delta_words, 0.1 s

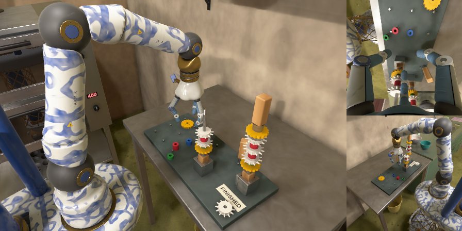R 32 474 646, -1 100 0, 100 1 7, 63, tips 0 -39 147, 34 20 147, -34 20 147. Base. Camera 661, -3 58 81, 100 5 0

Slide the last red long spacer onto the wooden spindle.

R left 26 down 40 away 11 cw 6 close 1t500499500i501500500m500500500 B500500500
